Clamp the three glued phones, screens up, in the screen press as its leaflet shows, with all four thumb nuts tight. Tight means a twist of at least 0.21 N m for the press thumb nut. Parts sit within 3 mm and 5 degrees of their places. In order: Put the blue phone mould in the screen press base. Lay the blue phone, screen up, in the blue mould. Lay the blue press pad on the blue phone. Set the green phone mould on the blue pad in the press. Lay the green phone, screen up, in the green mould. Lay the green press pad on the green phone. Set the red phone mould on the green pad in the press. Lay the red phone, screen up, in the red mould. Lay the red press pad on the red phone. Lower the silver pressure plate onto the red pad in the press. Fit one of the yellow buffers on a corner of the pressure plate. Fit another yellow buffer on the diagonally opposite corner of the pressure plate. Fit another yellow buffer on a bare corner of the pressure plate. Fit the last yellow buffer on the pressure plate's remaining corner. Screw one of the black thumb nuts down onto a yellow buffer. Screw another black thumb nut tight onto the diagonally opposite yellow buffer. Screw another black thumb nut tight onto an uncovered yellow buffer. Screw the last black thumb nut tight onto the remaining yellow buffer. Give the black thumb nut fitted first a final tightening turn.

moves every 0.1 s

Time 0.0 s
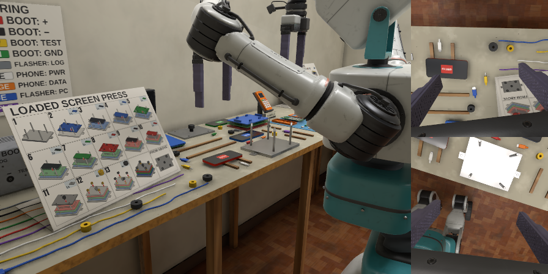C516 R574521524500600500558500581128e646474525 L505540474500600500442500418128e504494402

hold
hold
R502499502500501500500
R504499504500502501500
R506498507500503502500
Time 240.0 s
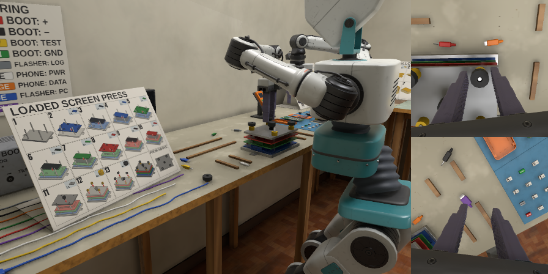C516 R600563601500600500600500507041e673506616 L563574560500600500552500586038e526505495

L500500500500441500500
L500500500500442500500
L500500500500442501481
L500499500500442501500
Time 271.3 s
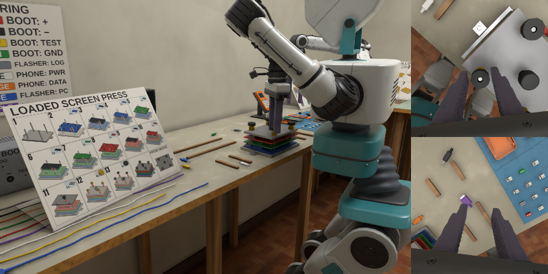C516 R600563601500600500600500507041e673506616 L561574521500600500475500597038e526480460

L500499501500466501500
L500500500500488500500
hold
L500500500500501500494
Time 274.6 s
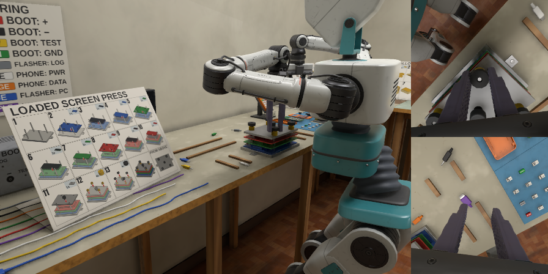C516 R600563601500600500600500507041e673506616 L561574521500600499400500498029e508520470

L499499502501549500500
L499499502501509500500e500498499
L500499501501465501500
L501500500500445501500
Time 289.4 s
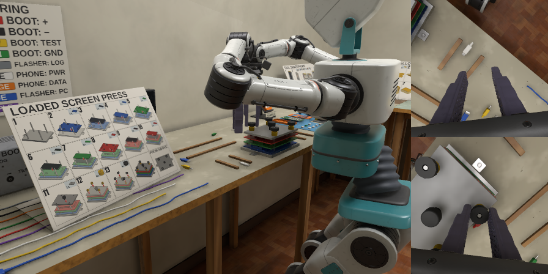C516 R543574540500600500404500527029e596501592 L524565488500600500503500400041e511520418

R500501500500559500500
R500501500500559500500e504486493
R500501500500558500500
R500501500500559500500e504484491
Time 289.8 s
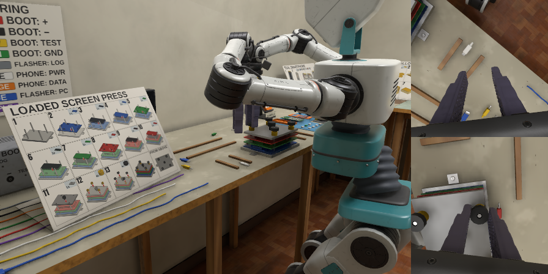C516 R543574540500600500461500592028e598495589 L524565488500600500503500400041e511520418

R500501500500559500500
R501500500500559500500e505483489
R500500499500559500500
R500500500500560500500e505483486
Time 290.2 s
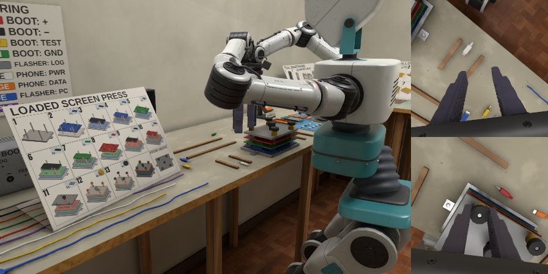C516 R543574540500600500546500589029e600488585 L524565488500600500503500400041e511520418

R500499500500560500500
R500499500501557500500
R500499500501540500500e504488487
R500499500500522500500
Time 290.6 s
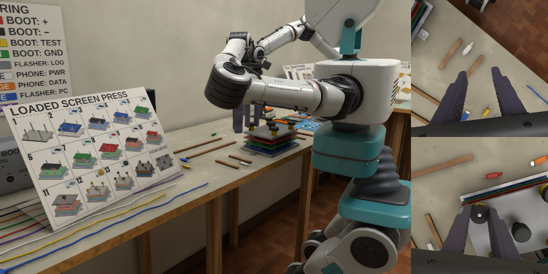C516 R543574539500600500594500535028e602482579 L524565488500600500503500400041e511520418

R500499500500515500500
R500499501500514500500
R500499500500513500500
R500499500500513500500e499502503
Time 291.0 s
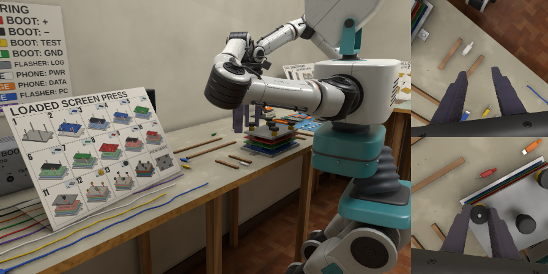C516 R543574540500600500599500511029e602480577 L524565488500600500503500400041e511520418

R500499500500513500500
R500499500500513500500
R501500500500513500500
R501500500500514500500
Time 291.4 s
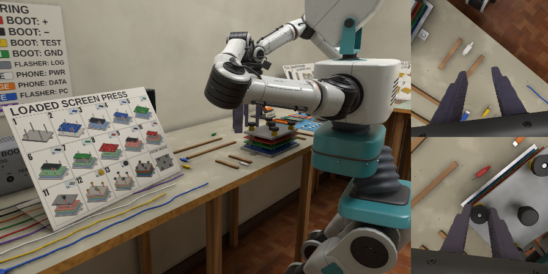C516 R543574540500600500600500492029e602480578 L524565488500600500503500400041e511520418

R500500500500513500500
R500500500500512500500
R500500500500513500500
R500500500500513500500
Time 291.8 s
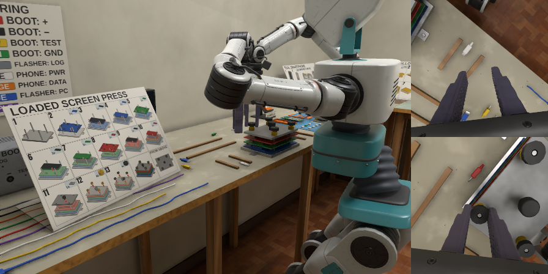C516 R543574540500600500596500472028e602479576 L524565488500600500503500400041e511520418

R500500500500512500500
R500501500500512500500
R500501500500514500500
R500501500500513500500
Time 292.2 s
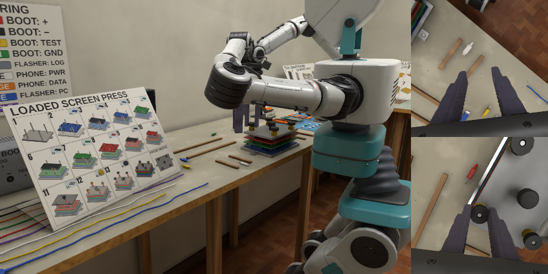C516 R543574539500600500590500456028e603478575 L524565488500600500503500400041e511520418

R500501500500509500500
hold
hold
R500500500500508500500e501496493
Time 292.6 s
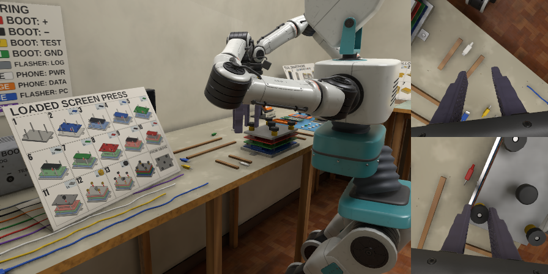C516 R543574539500600500587500450028e603477574 L524565488500600500503500400041e511520418

R500500500500514500500
R500500500500515500500
R500500500500513500515
R500500500500508500512
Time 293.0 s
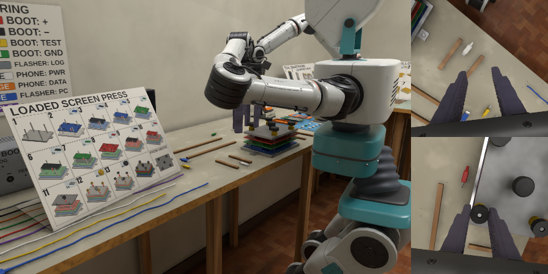C516 R543574539500600500577500436029e604476571 L524565488500600500503500400041e511520418

hold
hold
hold
hold
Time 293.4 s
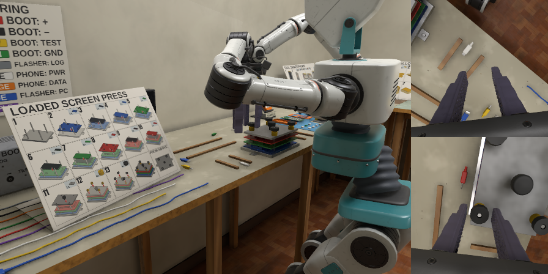C516 R543574539500600500574500432041e604476571 L524565488500600500503500400041e511520418

R500498500
R501490500
R503480502500499500500
R514476511500497500500
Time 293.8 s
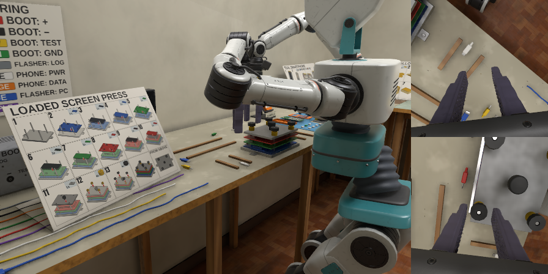C516 R543570540500600500574500433041e606474571 L524565488500600500503500400041e511520418

R527477522500496500500e532486518
R539481535500494500500e542490531
R546486545500493499500e548500545
R548491548500492499500e552507546
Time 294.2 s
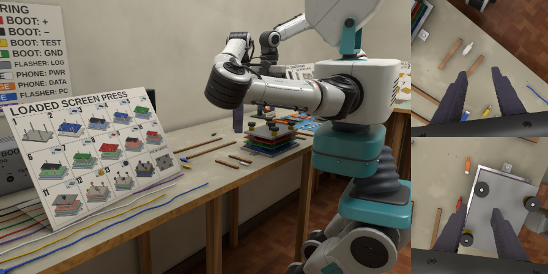C516 R561561557499600500580500441041e624471585 L524565488500600500503500400041e511520418

R549495547501492499500e553517546
R549494545501492499500e554526545
R547493545500492499500e554532540
R543494541501493499500e548534533
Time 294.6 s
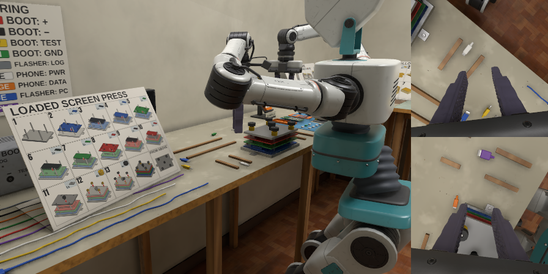C516 R582558576499600499587501451041e649481605 L524564489500600500503500400041e511520418

R537495534501494498500e539533524
R527497526501495498500
R517499519 L500500500
R509500510501499499500
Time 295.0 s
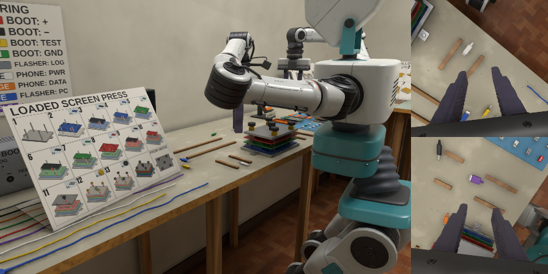C516 R592557586499600500590501456041e663493612 L524565489500600500503500400041e511520418

hold
hold
hold
hold
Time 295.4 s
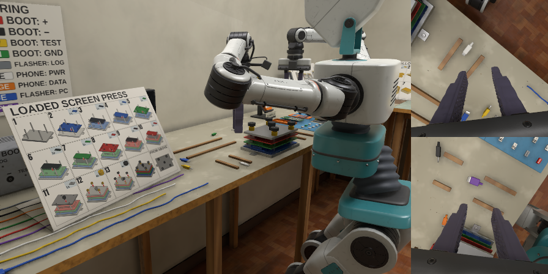C516 R593557587500600500590500456041e663493613 L524565489500600500503500400041e511520418

hold
hold
hold
hold
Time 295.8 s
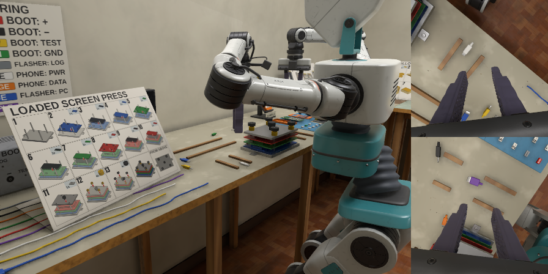C516 R593557587500600500590500456041e663493613 L524565489500600500503500400041e511520418

hold
hold
hold
hold
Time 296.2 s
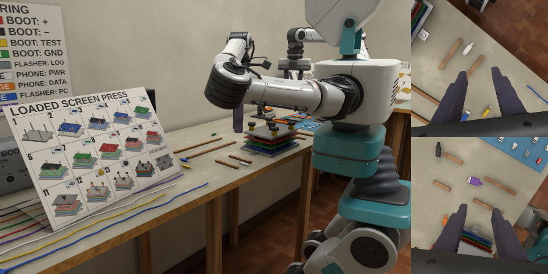C516 R593557587500600500590500456041e663493613 L524565489500600500503500400041e511520418

done
